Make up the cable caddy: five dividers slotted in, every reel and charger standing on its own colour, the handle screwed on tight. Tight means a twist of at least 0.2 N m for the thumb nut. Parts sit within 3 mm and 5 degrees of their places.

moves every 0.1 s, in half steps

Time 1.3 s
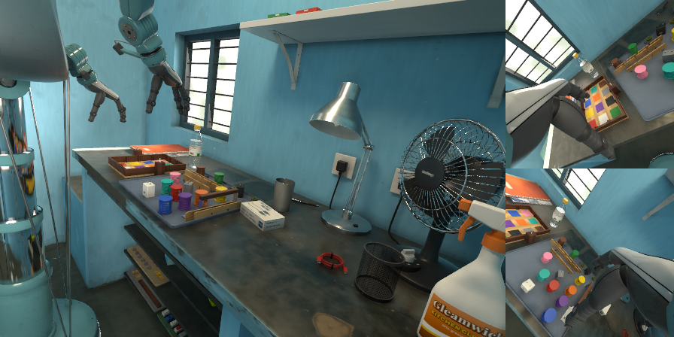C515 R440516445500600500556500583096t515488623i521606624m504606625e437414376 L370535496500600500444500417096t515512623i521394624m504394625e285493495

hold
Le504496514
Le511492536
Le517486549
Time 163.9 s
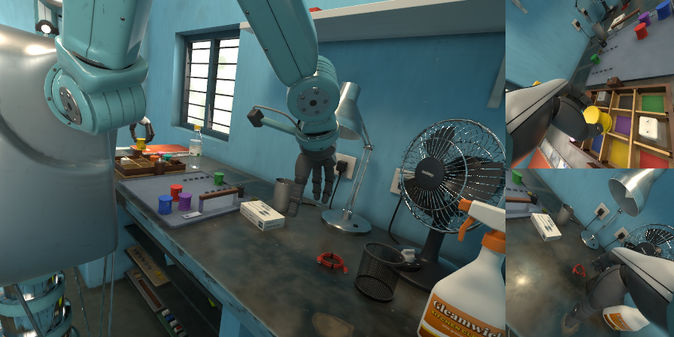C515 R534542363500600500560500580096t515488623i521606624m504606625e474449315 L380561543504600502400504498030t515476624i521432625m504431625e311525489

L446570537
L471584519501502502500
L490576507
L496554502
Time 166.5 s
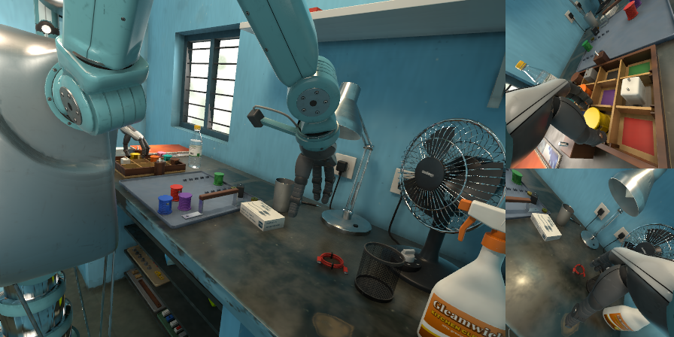C515 R534542364500600500560500580096t515488623i521606624m504606625e474449315 L372579548504600503400504500061t515492625i521415625m504416625e313530488

L526450458t501501500
L547470427500502500500t499498500
L557488410498506501500t499497500
L558496407497506499500
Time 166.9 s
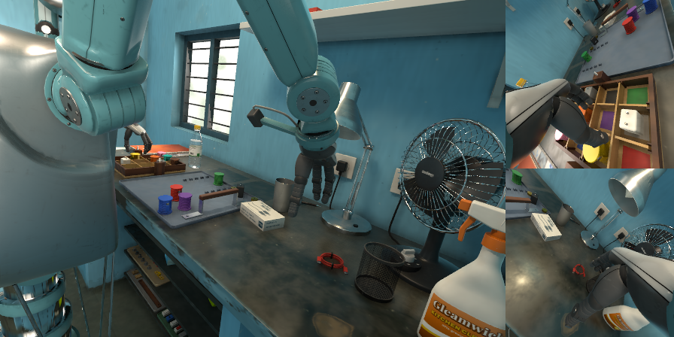C515 R534542363500600500560500580096t515488623i521606624m504606625e474449315 L381571535503600503400503501062t515492625i521415625m504416625e306526486

L560500408497506499500
L560500408498506501500t500499500
L560500408498508501500
L560500406498508501500
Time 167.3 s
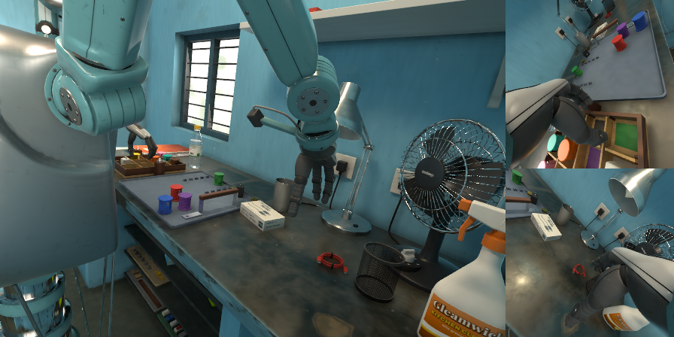C515 R534542363500600500560500580096t515488623i521606624m504606625e474449315 L393571516502600502400502506061t515491625i521415625m504416625e306526485

L560500406498508501500
L560500408500508500500
L560500408500508500500
L560500406498508501500e543530514
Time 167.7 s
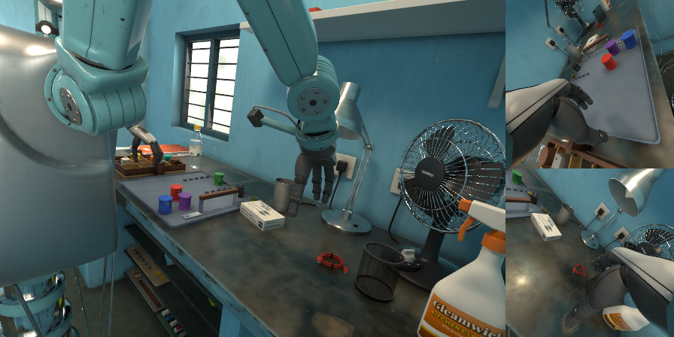C515 R534542363500600500560500580096t515488623i521606624m504606625e474449315 L406571496502600502401502511061t516491625i521415625m504416625e312532487

L560500406498508501500
L560498408498508501500
L560500408498508501500
L559500409498508501500
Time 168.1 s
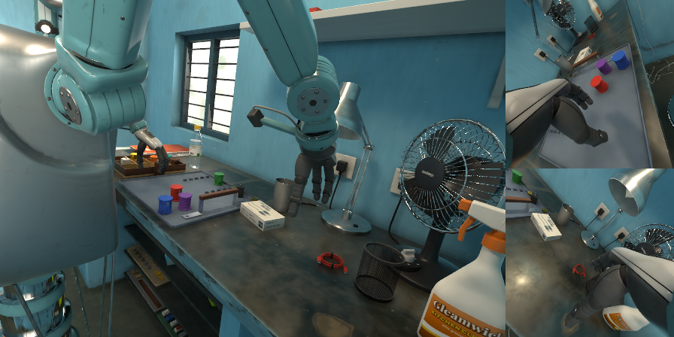C515 R534542363500600500560500580096t515488623i521606624m504606625e474449315 L419571476501600501401501517061t516491625i521415625m504416625e326540490

L558500407498508501500
L560500406500506500500
L560500406500506500500
L560500406500506500500
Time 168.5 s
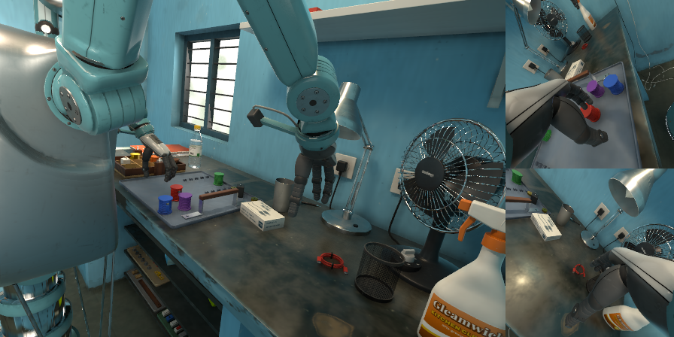C515 R534542363500600500560500580096t515488623i521606624m504606625e474449315 L432571456500600500402500522061t516491625i521415625m504416625e346549489

L559500409500506500500
L556502413498504501500
L544514431500504500500
L529524452
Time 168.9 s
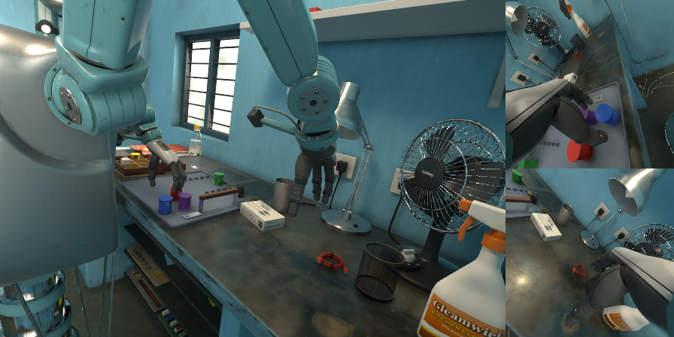C515 R534542363500600500560500580096t515488623i521606624m504606625e474449315 L443573439499600500403499525061t516491625i521415625m504416625e366553483

L514520477
hold
hold
hold
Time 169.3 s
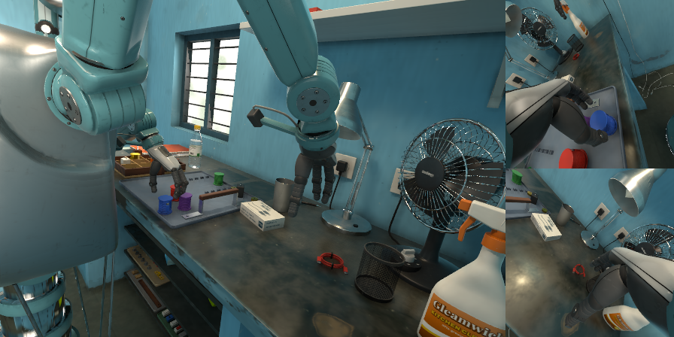C515 R534542363500600500560500580096t515488623i521606624m504606625e474449315 L445575436500600500403500526061t516491625i521415625m504416625e368555481

L498516501497500499500t500496500i500505500m500505500
L498532501
L498534501t500496500i500505500m500505500
L500524500t499496500i500505500m500505500
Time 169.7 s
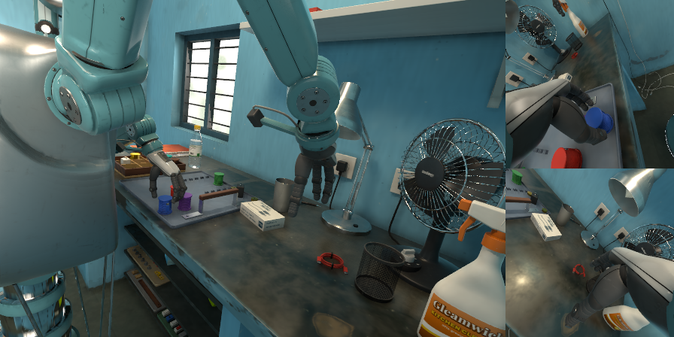C515 R534542363500600500560500580096t515488623i521606624m504606625e474449315 L445580436500600499403500526052t516488625i521420625m504421625e365557481

L500514500i500505500m500505500
Lt500496500i500505500m500505500
Lt500496500i500505500m500505500
Lt500496500i500505500m500505500
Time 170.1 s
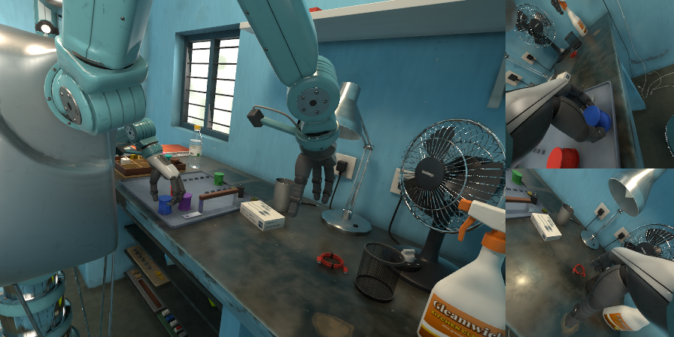C515 R534542363500600500560500580096t515488623i521606624m504606625e474449315 L445582436500600499403500526041t515483625i521427625m504427625e364558480

Lt500495500i500504500m500505500
Lt500495500i500504500m500505500
Lt500494500i500504500m500505500
Lt500500499i500504500m501500500
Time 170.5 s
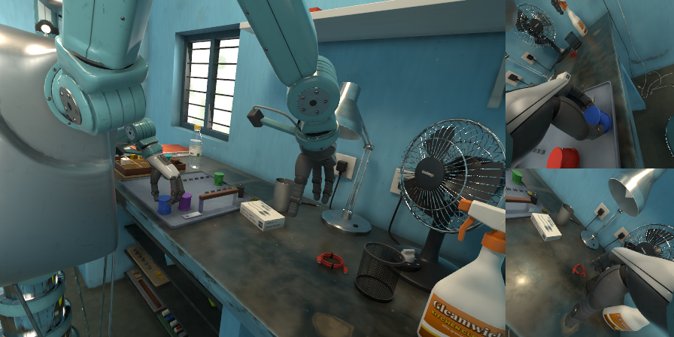C515 R534542363500600500560500580096t515488623i521606624m504606625e474449315 L445582436500600499403500526033t515479625i521431625m504431626e364558480

L500498500t500493498i500503499m500502499
L500494500t501482496i500508498m500506498
L500470500500498500500t502473493i499514496m500509497
L500442504500496500500t502472492i499516495m501510496
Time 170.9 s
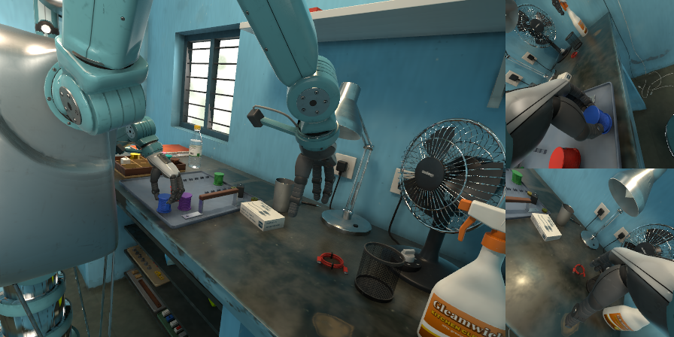C515 R534542363500600500560500580096t515488623i521606624m504606625e474449315 L445579436500600499403500525030t515477624i521432625m504431625e365557481

L495420518500488500500i499517495m501511496
L489414535500480500500
L481428563500474500500m500512496
L476452585500472500500
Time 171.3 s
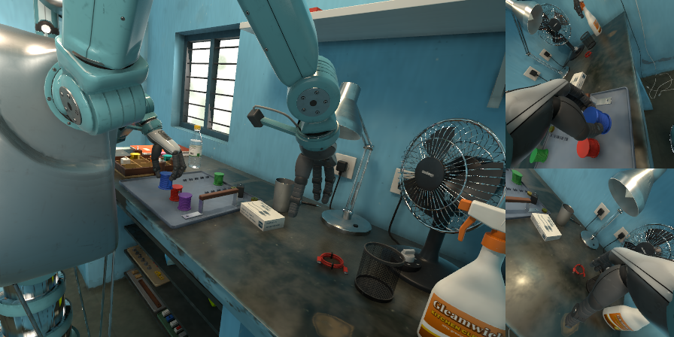C515 R534542363500600500560500580096t515488623i521606624m504606625e474449315 L443563443501600499401501512029t515476624i521434625m504431625e368550486

L471476598502470499500
L468492603502466499500
L470500600500464500500
L471500598501462502500
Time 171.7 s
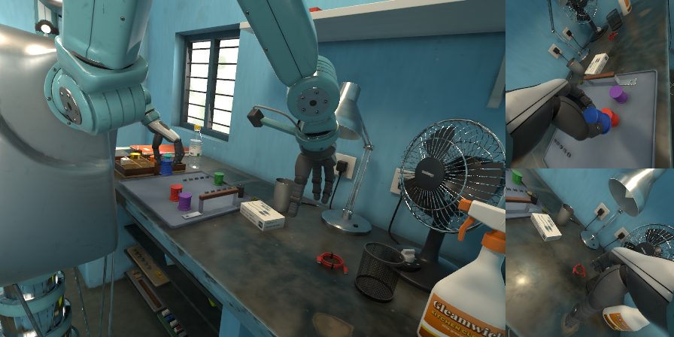C515 R534542363500600500560500580096t515488623i521606624m504606625e474449315 L436560464502600500401501488028t515476624i521434625m503432625e354547490

L471500593503462501500
L470500592502464499500
L471502589502464499500
L469502585502462499500
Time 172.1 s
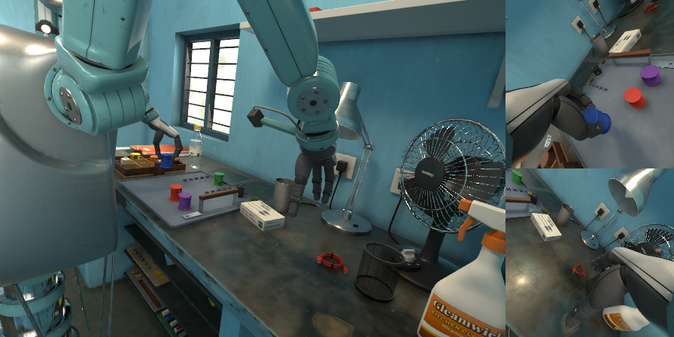C515 R534542363500600500560500580096t515488623i521606624m504606625e474449315 L430560484501600501408502462028t515476624i521434625m503432625e344544492

L469500583503462501500
L466498582503464501500
L463500581502464499500
L463500581502462499500
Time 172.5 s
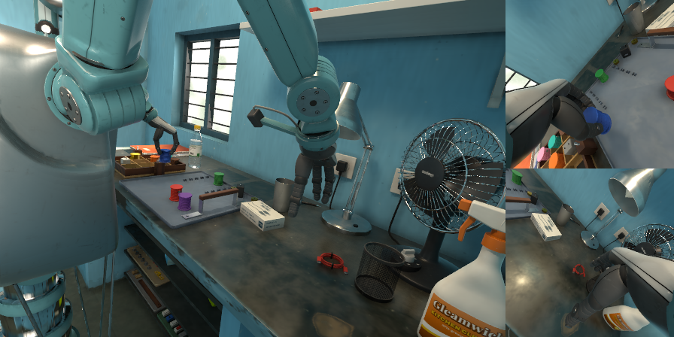C515 R534542363500600500560500580096t515488623i521606624m504606625e474449315 L422560502501600502421502438028t515476624i521434625m503432625e336542492

L461500580503462501500
L460500578503464501500
L456500580503464501500e475484502
L454500579502464499500
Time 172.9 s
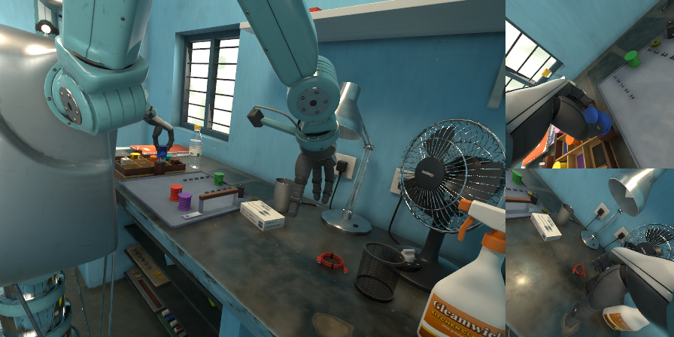C515 R534542363500600500560500580096t515488623i521606624m504606625e474449315 L414560519500600503441503419028t515476624i521434625m503432625e331540492

L450500581502462499500
L446500582501462502500
L443498584503464501500
L441500585503464501500
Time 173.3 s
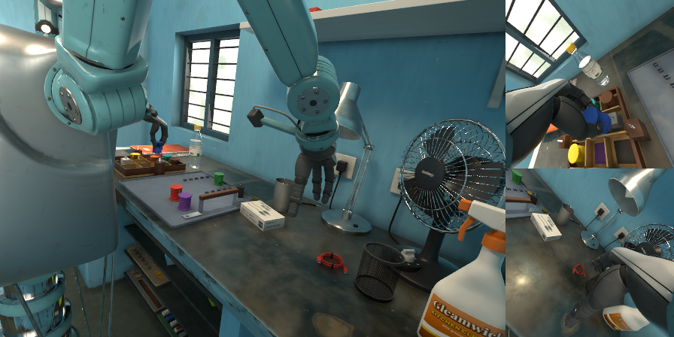C515 R534542363500600500560500580096t515488623i521606624m504606625e474449315 L402560537499600504465503406028t515476624i521434625m503432625e328537492

L437502586503466501500
L439504585503468501500
L444524581503470501500
L450546572500474500500
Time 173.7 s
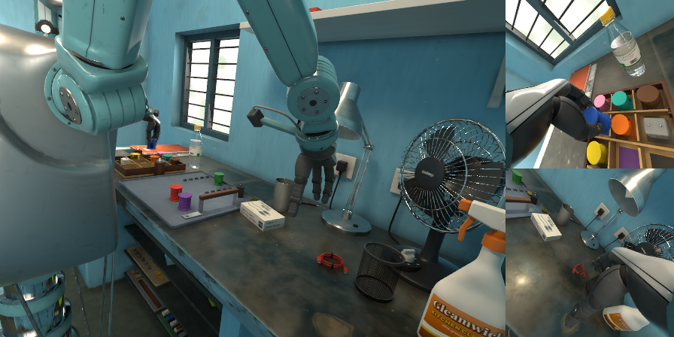C515 R534542363500600500560500580096t515488623i521606624m504606625e474449315 L389562555498600504489504401028t515476624i521434625m503432625e327536493

L464570548500480500500
L483584525503484501500e500522489
L495576509
L498554501
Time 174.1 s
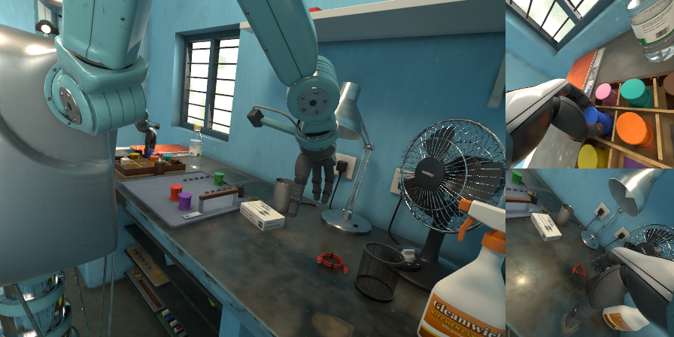C515 R534542363500600500560500580096t515488623i521606624m504606625e474449315 L384577562497600504500504400028t515476624i521434625m503432625e328540491

L500528500
hold
hold
hold
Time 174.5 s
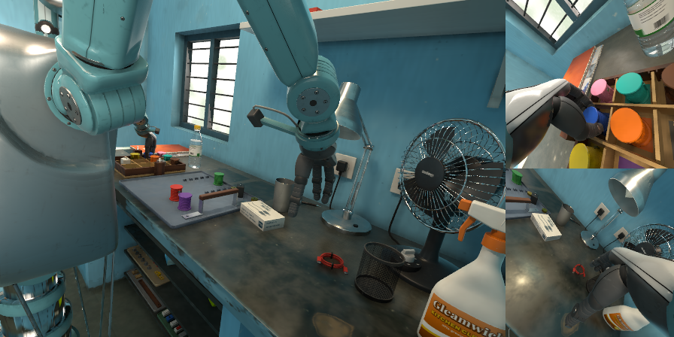C515 R534542363500600500560500580096t515488623i521606624m504606625e474449315 L384581562497600504500504400028t515476624i521434625m503432625e328541490

hold
L502498499
L504496498
L504498500501500502500
hold
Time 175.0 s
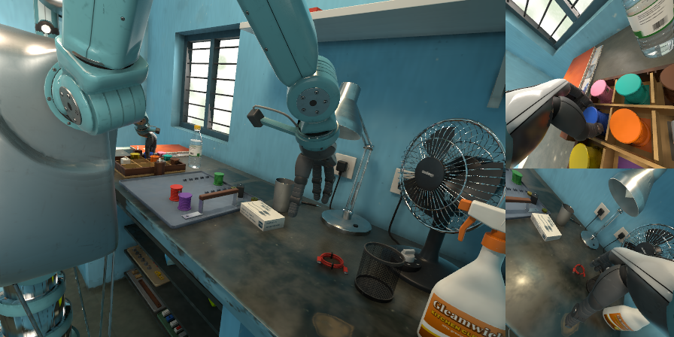C515 R534542363500600500560500580096t515488623i521606624m504606625e474449315 L385580562496600505500505400028t515476624i521434625m503432625e328541490

hold
L500500500
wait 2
Lt500486497i500508498m501506498
L500502500t499500500i500501500m500501500
Lt500501500i500499500m500499500
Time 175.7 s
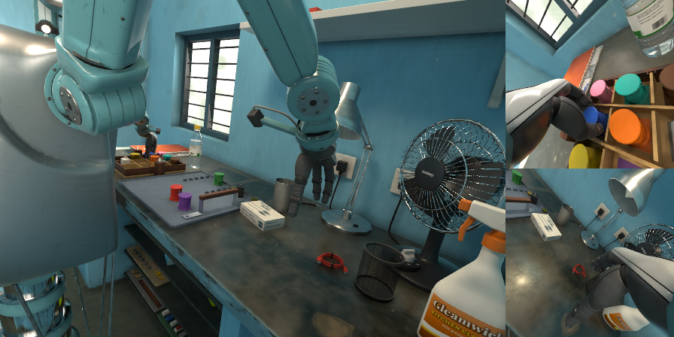C515 R534542363500600500560500580096t515488623i521606624m504606625e474449315 L385581562496600505500505400030t515477624i521433625m504431626e328541490

L500500500t500501500i500498500m500498500
Lt500501500i500498500m500498500
Lt500502500i500497500m500497500
Lt500507500i500491500m500492500
Lt500512500i500486500m500488500
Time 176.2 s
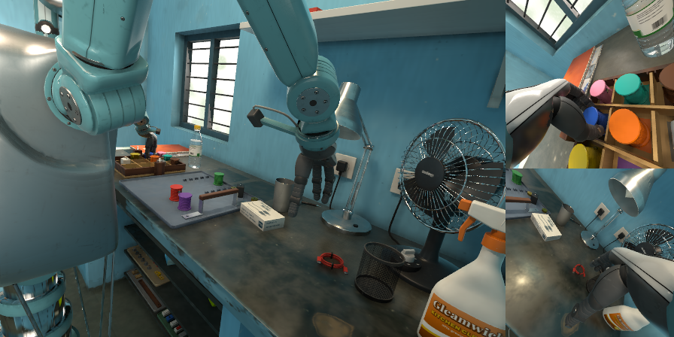C515 R534542363500600500560500580096t515488623i521606624m504606625e474449315 L385581562496600505500505400039t515481625i521428625m503426626e328541490

Lt500510500i500488500m501490500
Li500490500
Lt501506500i500497500
Lt501507500
hold
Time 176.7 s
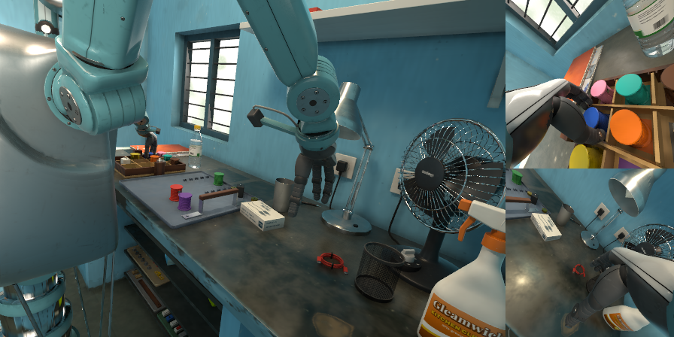C515 R534542363500600500560500580096t515488623i521606624m504606625e474449315 L384580562496600505500505400057t514488624i521416625m504416626e328541490

Lt502508500
hold
Lt503508500
L504488494
L508462488t503509499
L520444470498504501500t502506500
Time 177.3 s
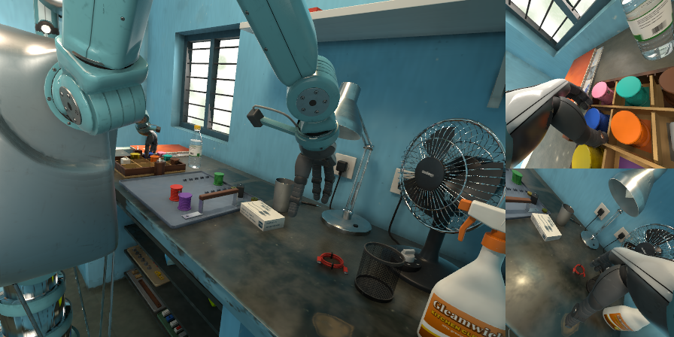C515 R534542363500600500560500580096t515488623i521606624m504606625e474449315 L385577561496600505500505400063t516494624i521416625m504416626e328540491

L532442447498510501500t499498500
L545458428497514499500t499495500
L553478416497516499500
L556494408497518499500
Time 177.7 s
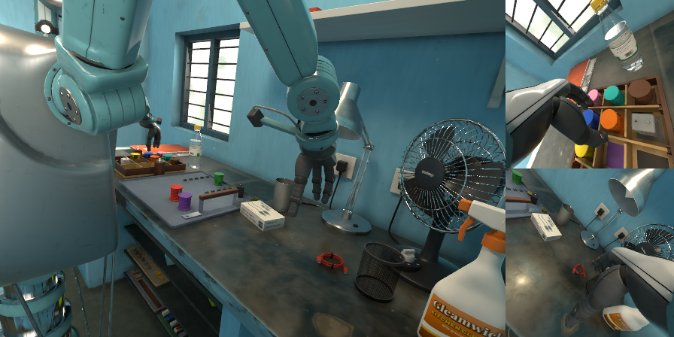C515 R534542363500600500560500580096t515488623i521606624m504606625e474449315 L394568547497600504491504400061t516492624i521416625m504416626e329540491

L556500408497520499500e510512498
L556502408497522499500e514512498
L557500410497524499500e523514499
L558500407497524499500
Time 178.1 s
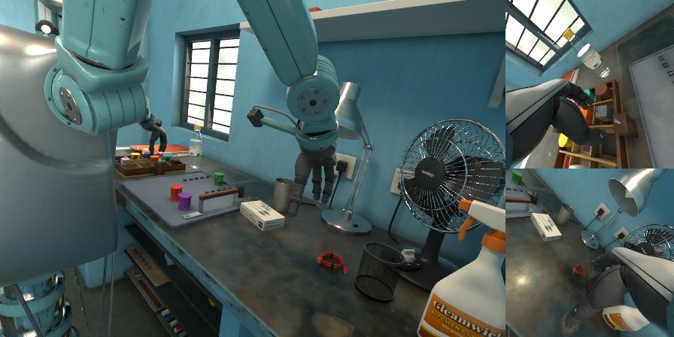C515 R534542363500600500560500580096t515488623i521606624m504606625e474449315 L406567528498600504475503403060t516491624i521416625m504416626e332543491

L556500408497526499500
L557500410496526500500
L557502410496524502500
L557500410498524501500
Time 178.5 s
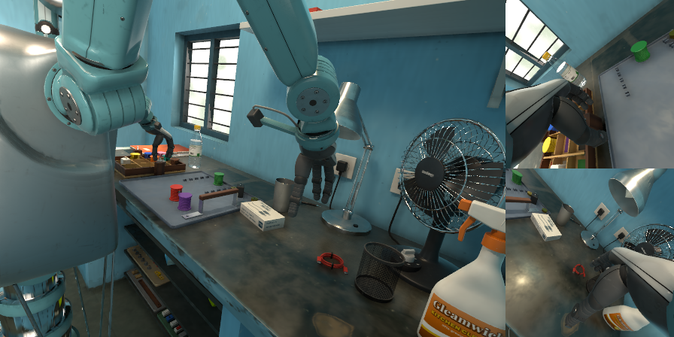C515 R534542363500600500560500580096t515488623i521606624m504606625e474449315 L418568508499600503458502409060t516491624i521416625m504416626e340547490

L557500410497526499500
L557500410497524499500e556512493
L557500410497522499500
L556498408497522499500
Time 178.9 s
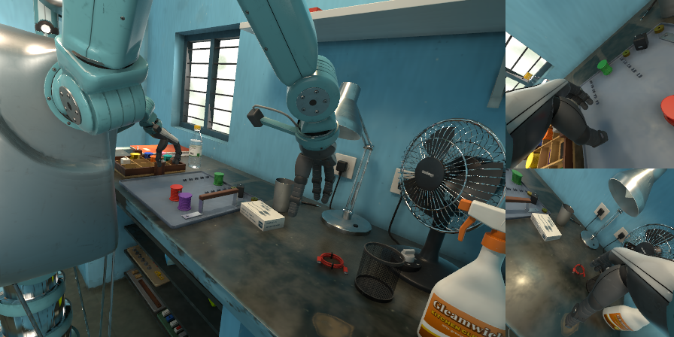C515 R534542363500600500560500580096t515488623i521606624m504606625e474449315 L430568489500600502443501418060t516491624i521416625m504416626e353550488

L556500408497520499500
L555506411497518499500
L554514413498516501500
L545524428498512501500
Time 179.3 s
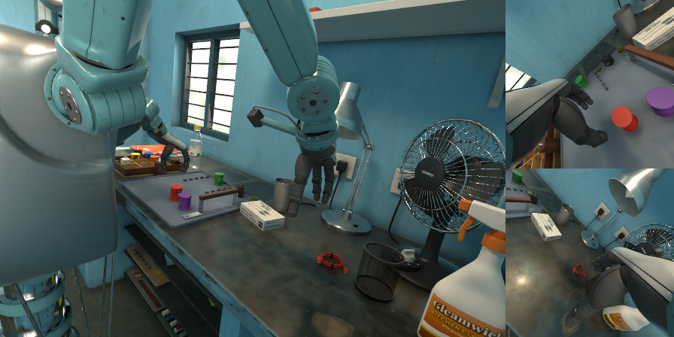C515 R534542363500600500560500580096t515488623i521606624m504606625e474449315 L442569470500600500432500427060t516491624i521416625m504416626e368554482

L529538452
L514536477500504500500
L505520491
hold
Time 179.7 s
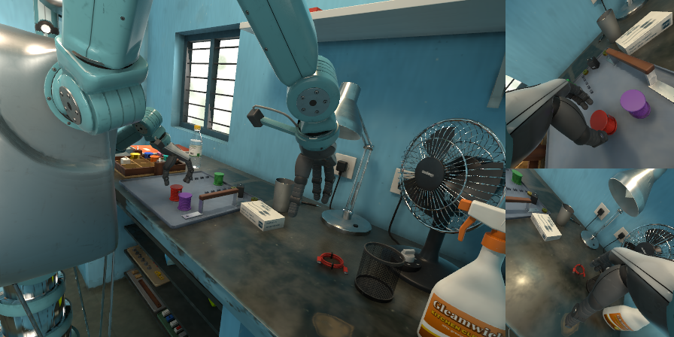C515 R534542363500600500560500580096t515488623i521606624m504606625e474449315 L446575463499600500429500429060t516491624i521416625m504416626e371557479

hold
hold
L498516501499500498500t499494500i500505500m500505499e490502502
L498532501e483508501
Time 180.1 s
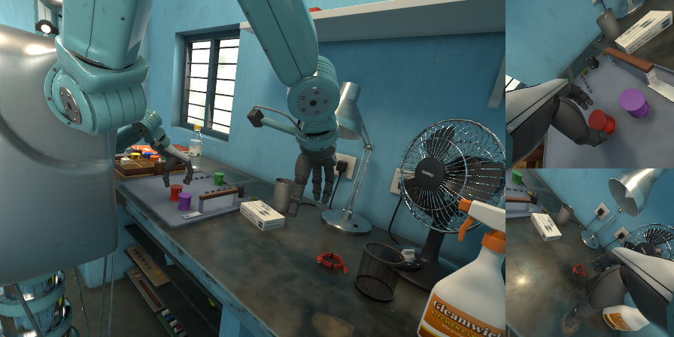C515 R534542363500600500560500580096t515488623i521606624m504606625e474449315 L446577463500600500430500429055t515488624i521418625m504419625e370557479

L498532501497498499500i500505500m500505500e484510498
L499522498t500496500i500505500m500505500
L500512500500500500500t500496500i500505500
Lt500496500i500505500m500505500
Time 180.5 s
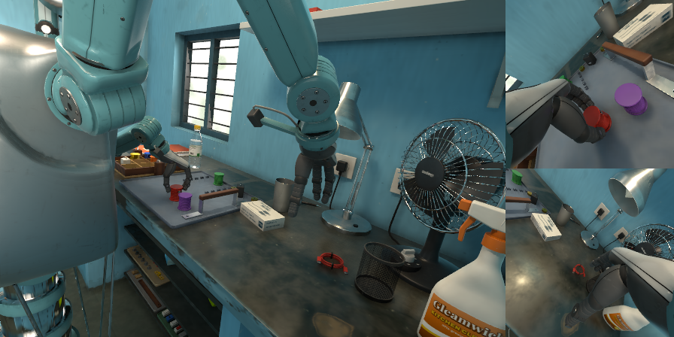C515 R534542363500600500560500580096t515488623i521606624m504606625e474449315 L446581463500600499430500429044t515483624i521424625m504424625e368559478

Lt500496500i500505500m500505500
L500500500t500496500i500505500m500505500
Lt500496500i500505500m500505500
Lt500496500i500505500m500505500
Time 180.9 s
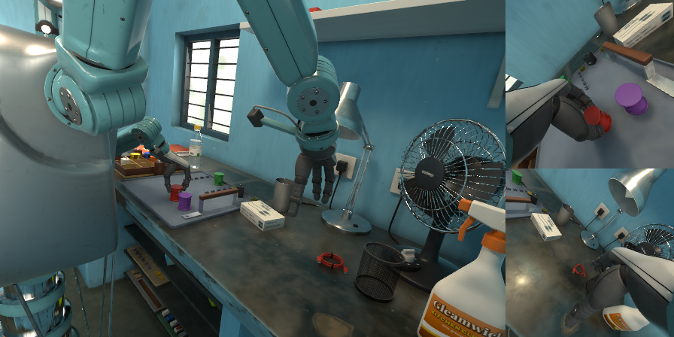C515 R534542363500600500560500580096t515488623i521606624m504606625e474449315 L446581463500600499430500429034t515480624i521430626m504430625e368559478

Lt500501500i500503500m500499500
Lt501491498i500506498m500502499
Lt502480496i500511497m500505498
L500494500t502472492i499516495m500509497
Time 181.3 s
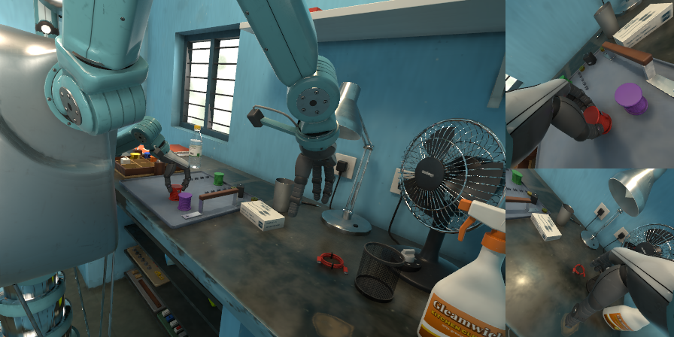C515 R534542363500600500560500580096t515488623i521606624m504606625e474449315 L446581463500600499430500429030t516477624i521433625m504431625e368559478

L499468503500498500500t501482496i499511497m500506498
L495442509500496500500t501484496
L483424525500492500500
L467422545500486500500e499456538
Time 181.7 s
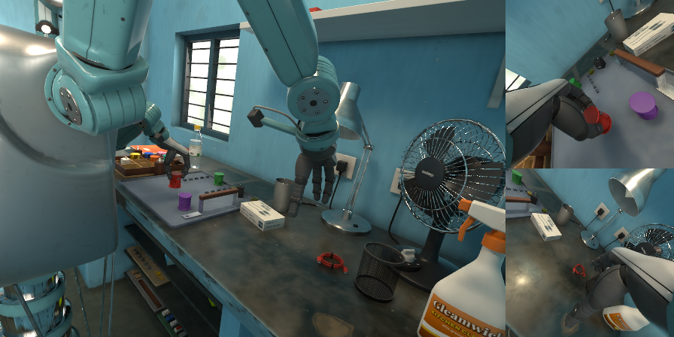C515 R534542363500600500560500580096t515488623i521606624m504606625e474449315 L444569466501600499433500426030t515476624i521432625m504431625e371555480

L450442565502480499500e466440558
L439468581503478501500t502481495i500512497m500507498e435432565
L436488589501476502500t502480494i500513496e416430558
L434496590501472502500e412442543
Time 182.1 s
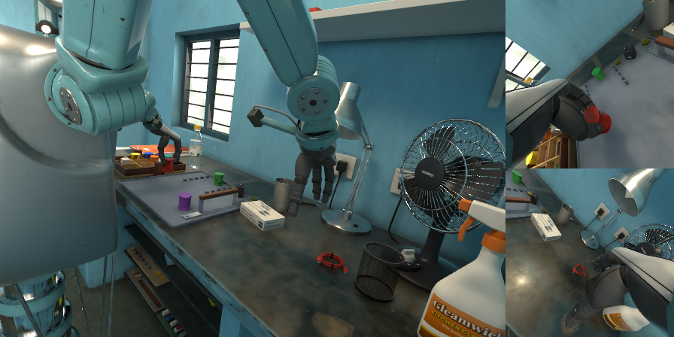C515 R534542363500600500560500580096t515488623i521606624m504606625e474449315 L431563484500600501447501415029t515476624i522433625m504431625e359542493

L432500589501470502500i499513496e416464523
L431500587503470501500e419480509
L427500584503470501500e425484502
L424500581503468501500e425484498
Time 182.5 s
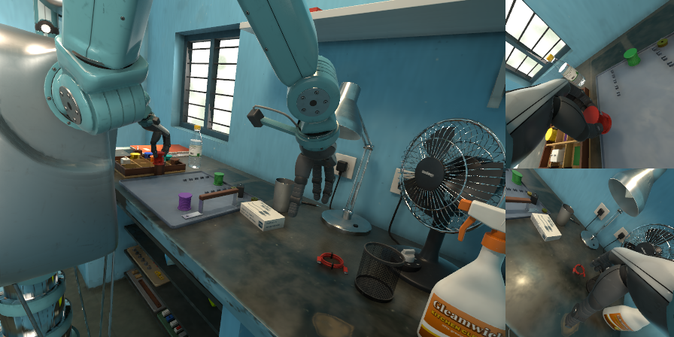C515 R534542363500600500560500580096t515488623i521606624m504606625e474449315 L416563502500600502467502406029t515476624i521433625m504431625e341536496

L420500576503468501500e426482495
L416498573503468501500e427478492
L413500571501468502500e427476488
L411500567501468502500e430474485
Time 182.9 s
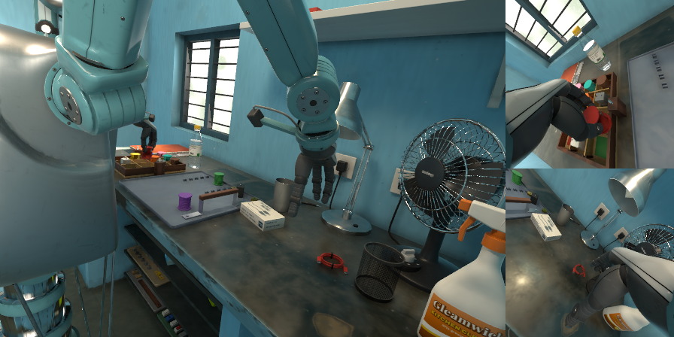C515 R534542363500600500560500580096t515488623i521606624m504606625e474449315 L397563517498600502490502401029t515476624i521433625m504431625e326531494

L409500561503470501500
L405500557503470501500
L404500555503472501500
L404502555501474502500
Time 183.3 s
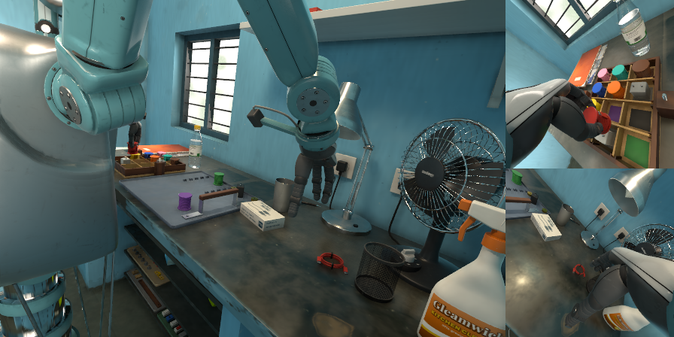C515 R534542363500600500560500580096t515488623i521606624m504606625e474449315 L377563530497600503511504401029t516476623i521433625m503431625e311525489

L405508552501478502500t501481495m501508497
L412522549501480502500t500485497i499509498m501507498
L438554533501484502500
L470580517503488501500t501483496i499510497
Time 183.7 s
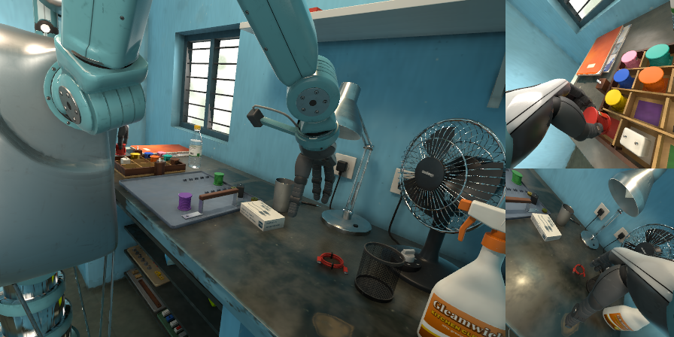C515 R534542363500600500560500580096t515488623i521606624m504606625e474449315 L361571538496600503524504403029t515476624i521433625m504431625e302519484

L492576506502494499500t501480494i499512496m501508497
L498554501500498500500t502478494i499514496m501509497
L499528498t502477493m501510497
hold
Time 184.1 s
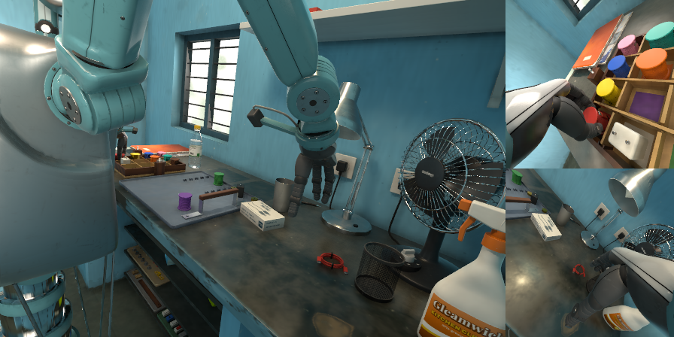C515 R534542363500600500560500580096t515488623i521606624m504606625e474449315 L361581538496600503526504404029t515476624i521434625m504431625e302523484

hold
hold
hold
L501498502
L503496501
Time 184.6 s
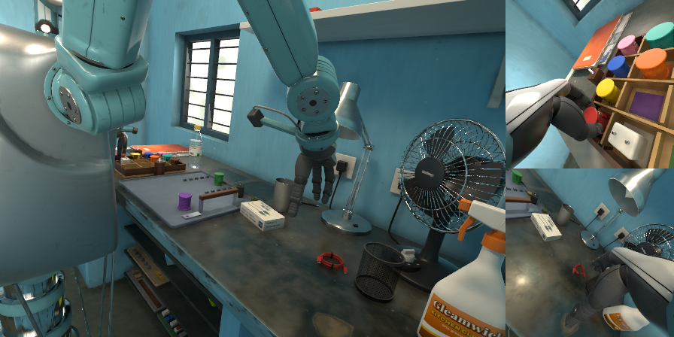C515 R534542363500600500560500580096t515488623i521606624m504606625e474449315 L361580539496600503526504404029t515476624i521434625m505431625e302523484

L503496503
L503500503
hold
L500502500
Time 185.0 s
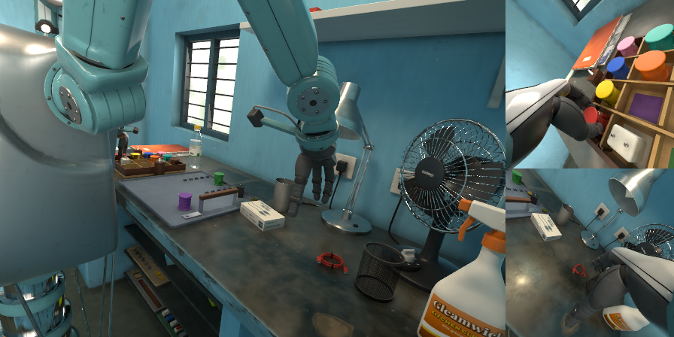C515 R534542363500600500560500580096t515488623i521606624m504606625e474449315 L362580539496600503526504404029t515476624i521434625m505431625e303524484

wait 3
Lt501488497i500507498m500505498
Lt500501500i500501500m500501500
Li500499500m500499500
Lt500501500i500498500m500498500
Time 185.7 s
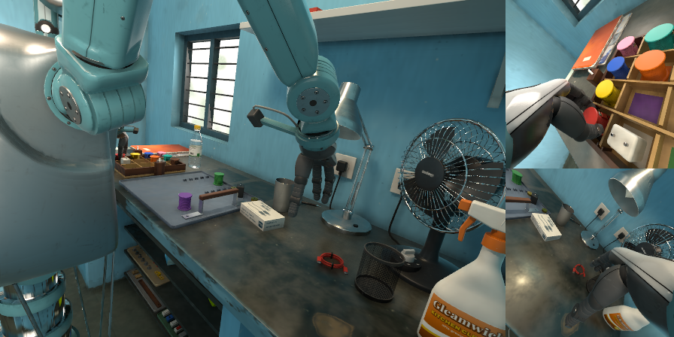C515 R534542363500600500560500580096t515488623i521606624m504606625e474449315 L361580539496600503526504404032t515478624i521433625m504430625e303524484

Lt500501500i500498500m500497500
Lt500502500i500497500m500497500
Lt500508500i500491500m500492500
Li500490500
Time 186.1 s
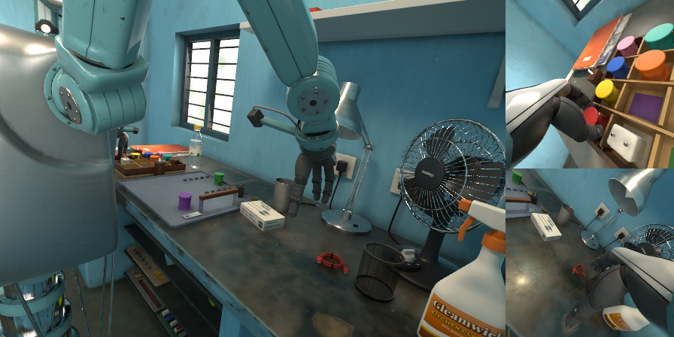C515 R534542363500600500560500580096t515488623i521606624m504606625e474449315 L361580539496600503526504404039t515481624i521428625m504425626e303524484

Lt500506500m500495500
Lt501506501
Lt501506501
Lt501507501i500499500
Lt501508500
Lt501508500
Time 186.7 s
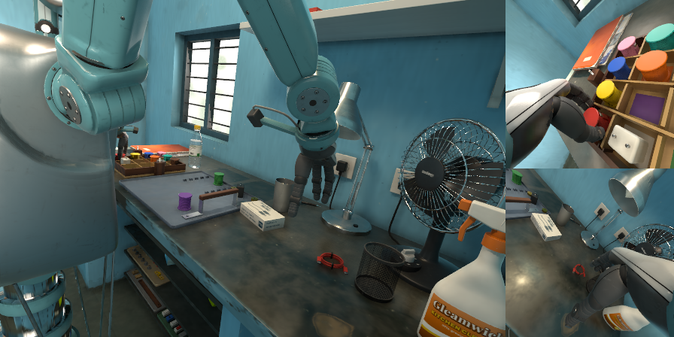C515 R534542363500600500560500580096t515488623i521606624m504606625e474449315 L361580539496600503526504404049t515484624i521420625m504420626e303523484

Lt501509500
Lt501509500
L503492497t501510500
L503474497
L501456497t501505500
L500444500t500497500
